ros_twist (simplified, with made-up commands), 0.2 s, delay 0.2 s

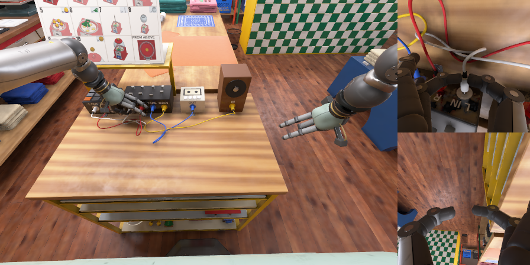R 501 -416 101, 31 -12 -94, 1 99 -12, 25, tips 0 -22 128, 23 102 129, 0 20 131, -23 102 129. L 675 298 35, 9 -32 -94, 9 95 -31, 6, tips 0 14 128, 23 -77 145, 0 -9 131, -23 -78 145. Base. Camera 129 -2 541, 64 -1 -77, -2 -100 0

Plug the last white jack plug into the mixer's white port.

right_twist: {linear: {x: -0.002, y: -0.001, z: 0.001}, angular: {x: 0.00, y: 0.00, z: 0.00}}
right_gripper: {position: 0.025}
right_thumb: {thumb_x: 0.000, thumb_y: 0.000, thumb_z: 0.000}
right_index: {index_x: 0.000, index_y: 0.000, index_z: 0.000}
right_middle: {middle_x: 0.000, middle_y: 0.000, middle_z: 0.000}
right_ring: {ring_x: 0.000, ring_y: 0.000, ring_z: 0.000}
left_twist: {linear: {x: 0.031, y: -0.001, z: 0.004}, angular: {x: 0.00, y: 0.00, z: -0.03}}
left_gripper: {position: 0.000}
left_thumb: {thumb_x: 0.000, thumb_y: 0.000, thumb_z: 0.000}
left_index: {index_x: 0.000, index_y: 0.000, index_z: 0.000}
left_middle: {middle_x: 0.000, middle_y: 0.000, middle_z: 0.000}
left_ring: {ring_x: 0.000, ring_y: 0.000, ring_z: 0.000}
cmd_vel: {linear: {x: 0.000, y: 0.000}, angular: {z: 0.00}}
